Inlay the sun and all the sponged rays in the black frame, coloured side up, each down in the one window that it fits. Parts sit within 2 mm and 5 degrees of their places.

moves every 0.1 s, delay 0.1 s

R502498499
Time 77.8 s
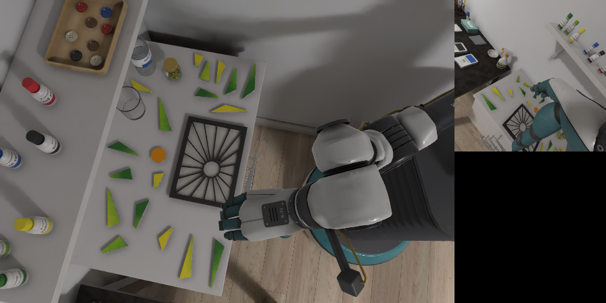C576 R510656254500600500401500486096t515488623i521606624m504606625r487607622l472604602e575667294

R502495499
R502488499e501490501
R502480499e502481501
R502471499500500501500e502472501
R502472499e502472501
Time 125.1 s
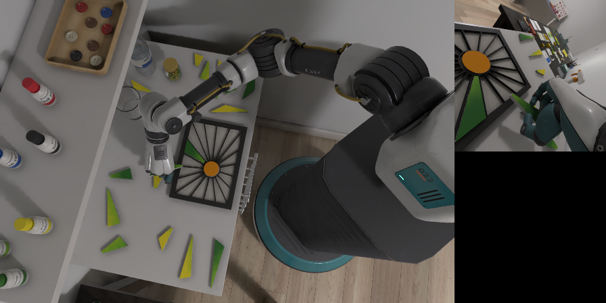C576 R454749297479597490527496404008t518530607i518562608m506545563r490543556l478542551e525695361

R529504485500485501500
R514503492500493500500
R504501497
hold
hold
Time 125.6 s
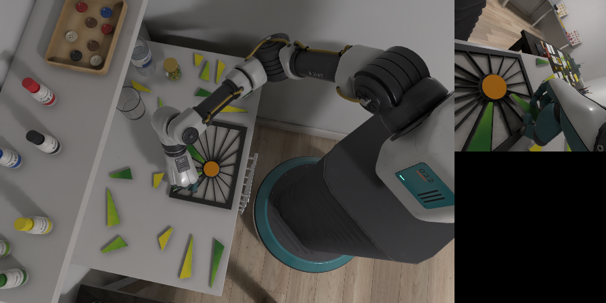C576 R464751291480597486544496410008t518530607i518562608m506545563r490543556l478542551e527698360

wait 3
R500499499
hold
R500499499
hold
hold
R500502499500499500500
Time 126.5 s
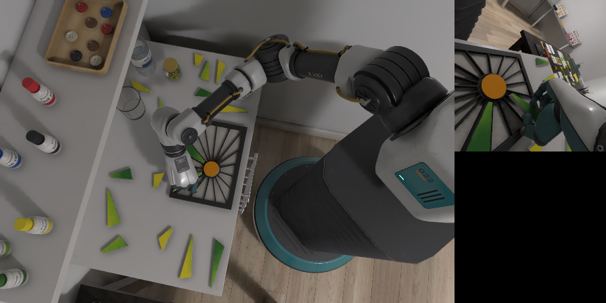C576 R464751291480597486543496410008t518530607i518562608m506545563r490543556l478542551e527698360

R500505499
R500506500500499500500
R500504500
R502502500
R504501501t499505497
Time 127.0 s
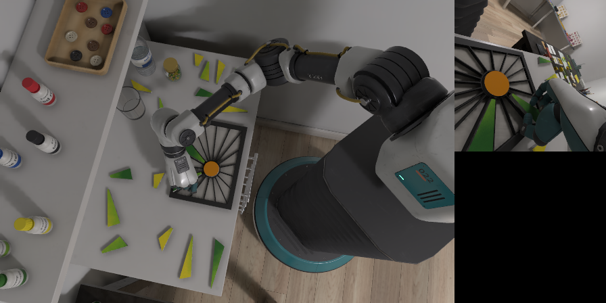C576 R463754291480597486545496411008t518530607i518562608m506545563r490543556l478542551e527700358

R505500501
R503500501501500499500
R501500500501500497500
R500501499502500495500
R500501498502500495500
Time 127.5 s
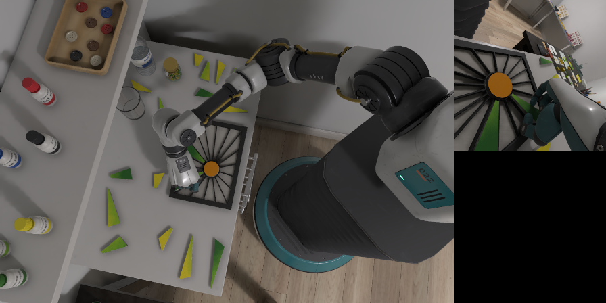C576 R465755292484598487544495411008t518530607i518562608m506545563r490543556l478542551e527700357

R500501498502500496500t499504498i501494497
Rt500501499i501498499
R501499499501500499500t500499500i500501500
Rt500496500i500503500
Rt500495500i499504500
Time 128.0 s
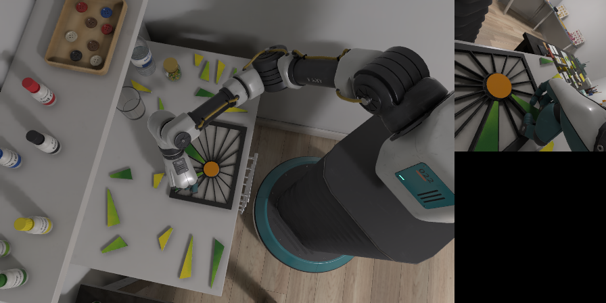C576 R465755292488599489544496410010t518529607i518563608m506545563r490543556l478542551e526701354

Rt500497500i499504500
Rm500499504r500498503l500499501
Rt500501500m500499506r500499503l501498505
Rm500500507r500498506l500499504
Rm500500506r500499503l500499503
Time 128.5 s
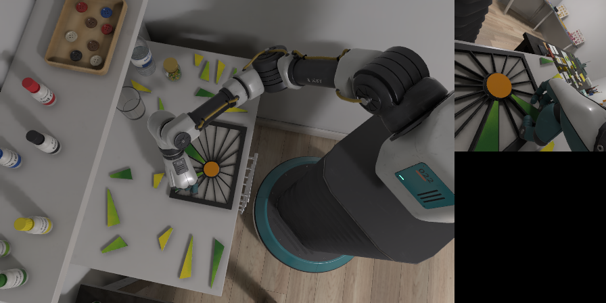C576 R465755292488599489544496410014t518526607i517567608m506544569r490541560l478540555e526701354

Rm500500505r500500502l500500502
Rm500499504r500498503
Rl501500502
Rr500499503
R501495499m500500501r500500502l500500502
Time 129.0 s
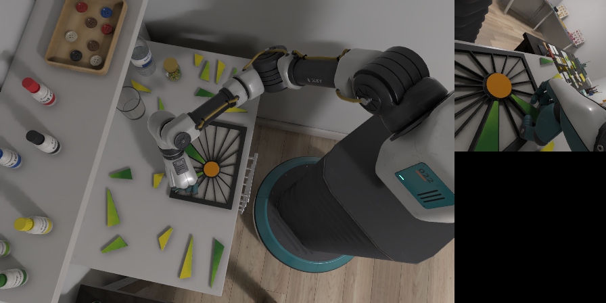C576 R465755292488599489544496410013t518527607i517567608m506543574r490539564l479540557e526701354

R501489499500499500500
R501484489499495502500t500499500i500501500r500501501
R502484473498487504500l501500501
R504488456496479506500
R504494444495474507500
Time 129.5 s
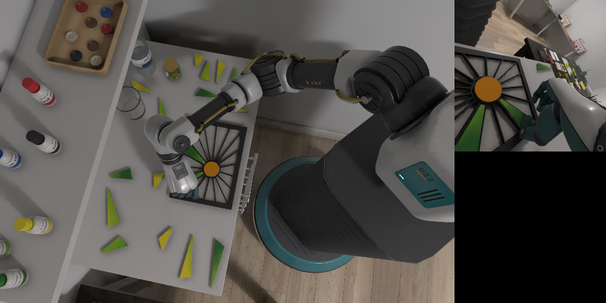C576 R465750282485598484558495419014t518526607i517568608m506543574r490540566l479540559e524704346

R504498438493471507500
R504499437493470506500l500499500
R504499438492470506500
R504500438491470505500
R503503443491472504500
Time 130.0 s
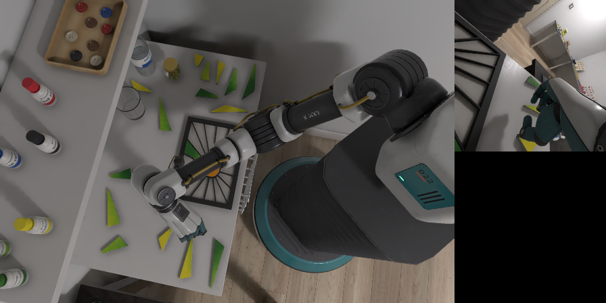C576 R466750251489592464591495458015t518526607i517568608m506543574r490541566l479539559e519708308

R503506450492476503500
R503508459493480503500
R502508474496487502500
R502507488498494501500
hold
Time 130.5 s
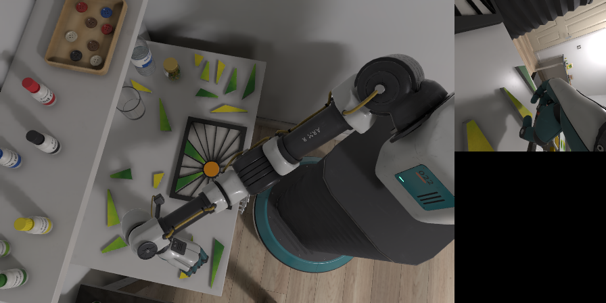C576 R467754233498588453599495487015t518526607i517568608m506543574r490541566l479539559e513696287

hold
hold
hold
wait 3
R502498501
hold
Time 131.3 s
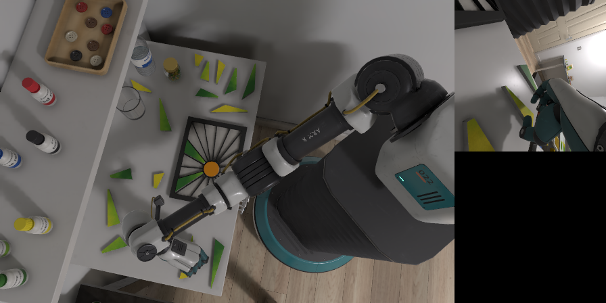C576 R467754233498588453599495487015t518526607i517568608m506543574r490541566l479539559e514696287

hold
hold
R500502500
R500506500500501500500
R500507500
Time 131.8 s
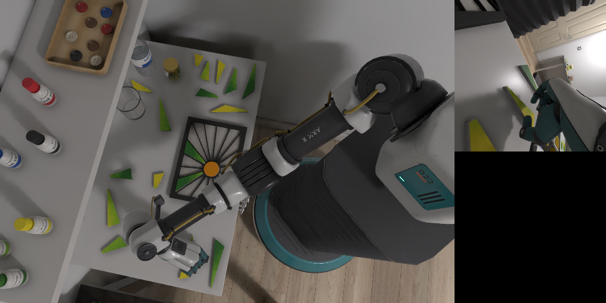C576 R467756233498588453599495487015t518526607i517568608m506543574r490541566l479539559e513696287

R501505501
R501502500
R502501500
hold
hold
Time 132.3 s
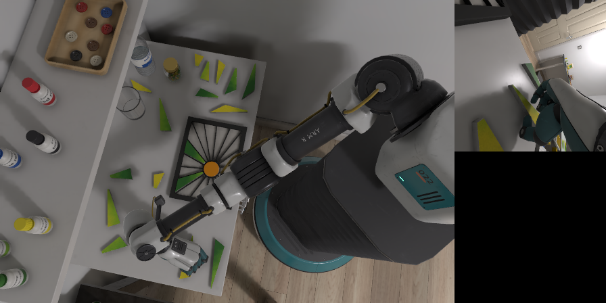C576 R467758233498588453599495486015t518526607i517568608m506543574r490541566l479539559e513695286

Rt500505500i501494500
hold
hold
Rt500502500i500495500
Rt500497499i500499499
Rt500500499i501497498m500500499
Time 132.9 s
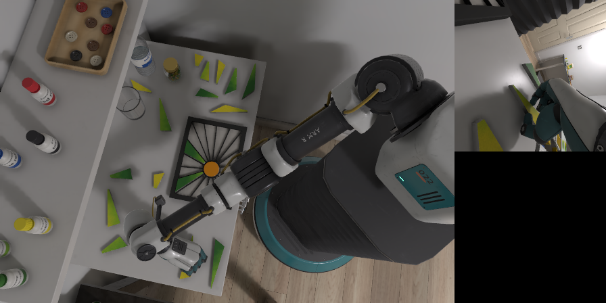C576 R467758233498588453599495486008t517529607i518562609m506543574r490541566l479539559e513695286

Rt500503498i501495497m500500497r500500497l500500498
Rt500505498i501494497l501500497
Rm500500497r500500497
Rt500506497i501492497m500500497r500500497l501501497
Rm500500497r500500497
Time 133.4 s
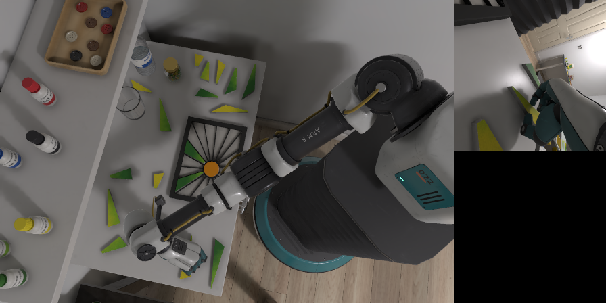C576 R467758233498588453599495486007t518530607i518562608m506543570r490540562l479539556e513695286

Rt500505497m500500497l500500498
Rm500500497r500500497l500500498
hold
R501493500m500500497r500501497l500501498
R501482501500501500500
R502477505500505500500
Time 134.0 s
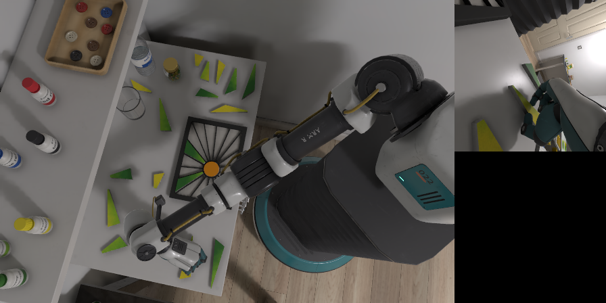C576 R467757233498588453599495486007t518530607i518562609m507543566r490541558l479540553e513696287

R505479511500512501500m500501498r499501499l500501499
R508483516500517501500
R510487520500523500500
R511492525499529500500m500501499r500501499l500501499
R513497528499533500500
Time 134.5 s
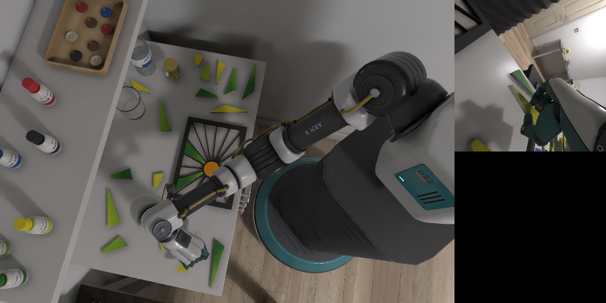C576 R469748240484588456592496460008t518530607i518562609m507544563r490542557l478541551e524711306

R514497531499537500500
R515497532499540501500
R515497534499541501500
R514496533499541501500
R513496532499541501500
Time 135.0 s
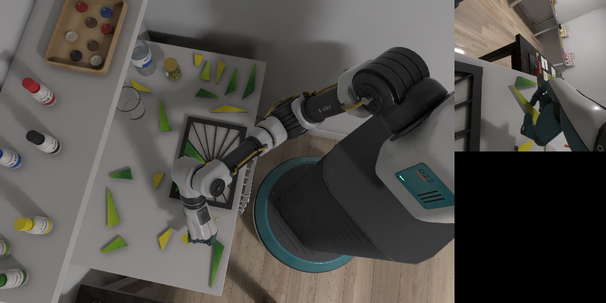C576 R475748257459588474548496413008t518530607i518562609m506545563r490543556l478542551e547719334

R513497532499541502500
R512498532500542502500
R511498531501540501500
R508498525501533501500
R506499518501524501500
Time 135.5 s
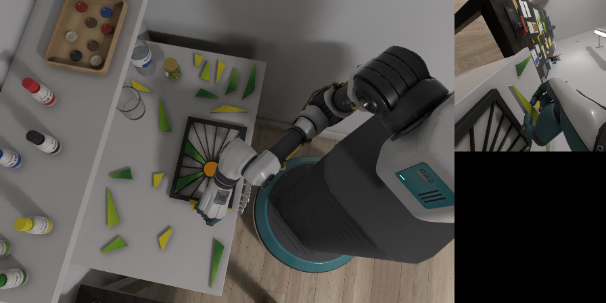C576 R481746275451587507477495403008t518530607i518562609m506545563r490543556l478542551e573722335

R503500509501513500500
R501500502501505500500
hold
hold
hold
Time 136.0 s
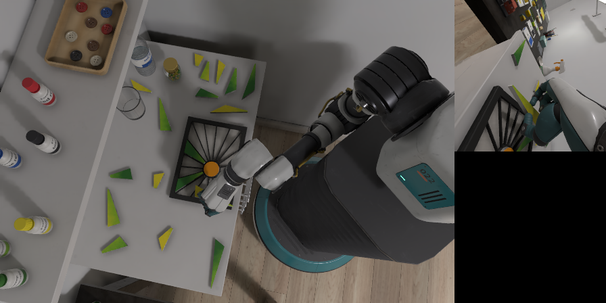C576 R481746278451586513466495406008t518530607i518562609m507545563r490543556l478542551e578722332

hold
R499500498
hold
R499500498
hold
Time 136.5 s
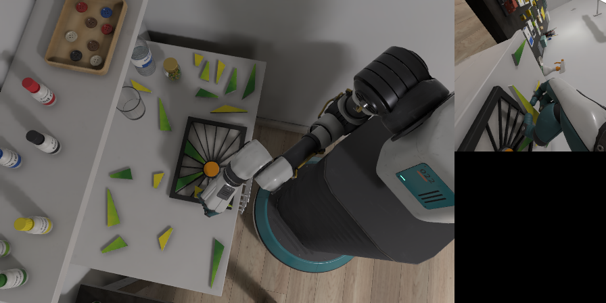C576 R481747278451586514466496406008t518530607i518562609m506545563r490543556l478542551e578722332

hold
hold
B496499504
B487497513
B480495520
B482496517
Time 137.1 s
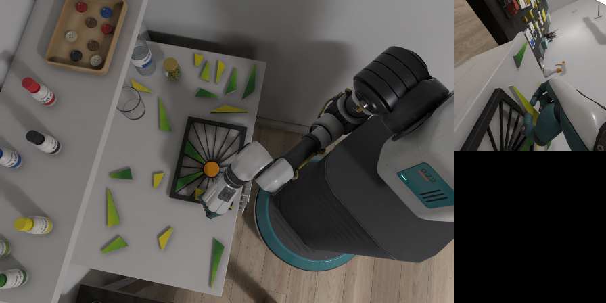C576 R483747277451586512469496405008t518530607i518562609m506545563r490543556l478542551e579722335

hold
hold
hold
hold
hold
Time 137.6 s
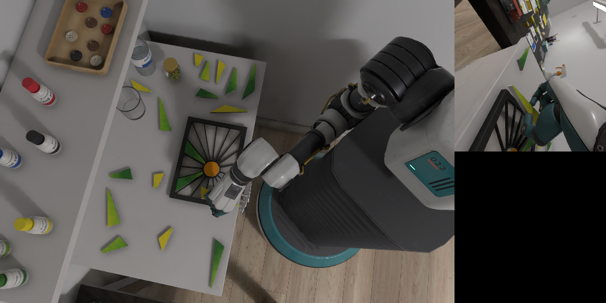C576 R485747277451586512470496405008t518530607i518562609m506545563r490543556l478542551e579722335

hold
hold
hold
hold
hold
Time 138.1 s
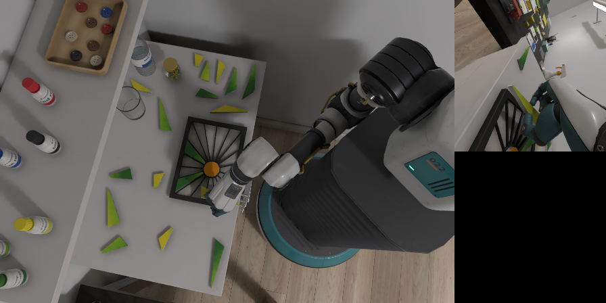C576 R486747278451586511470495405008t518530607i518562609m506545563r490543556l478542551e580722336

R500499510500508500500
R501500524500517500500
R503500539501527500500t499504497i502492495r500501500
R503500547501535501500
R504500548501540501500
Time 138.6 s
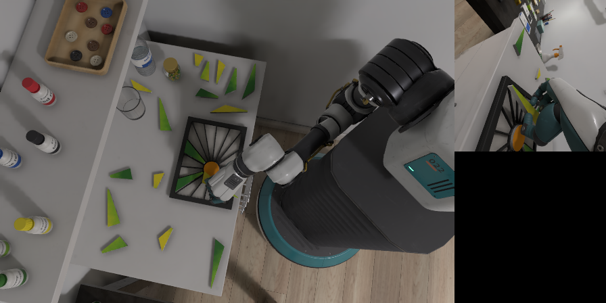C576 R486747293457586527440496420008t518530607i518562608m506545563r490543556l478542551e585720341

R504500545501541501500
R504500541502541501500
R505501537502541500500
R506501531502541500500
R507500527502541500500
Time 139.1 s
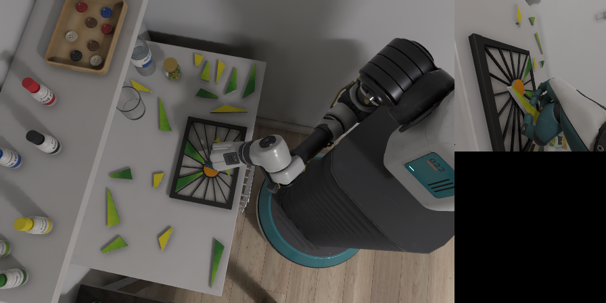C576 R490748314484586549403496476008t518530607i519562608m507545563r490543556l478542551e586720339

R508501523502542500500
R508501519502541500500
R509503514501539499500
R509504510501534499500
R506504505501522499500
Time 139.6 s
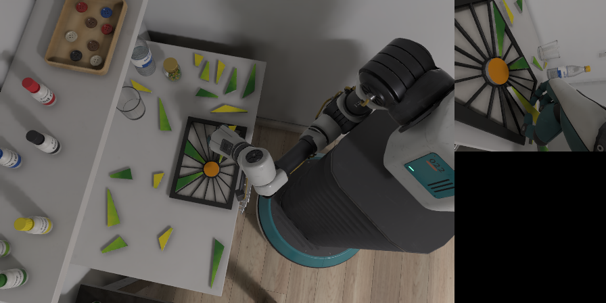C576 R496749323519585549409496541008t518530607i519562608m506545563r490543556l478542551e575723332

R503503501501511499500
hold
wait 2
R501499499
hold
R501499500
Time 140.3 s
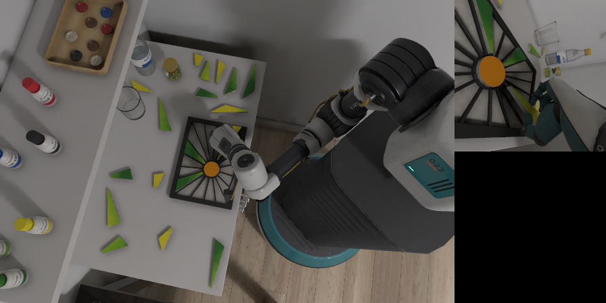C576 R497750324524585548413496550008t518530607i519562608m507545563r490543556l478542551e572723331

hold
hold
hold
R500501498500502500500
R500503498500503500500
R501505498500503500500
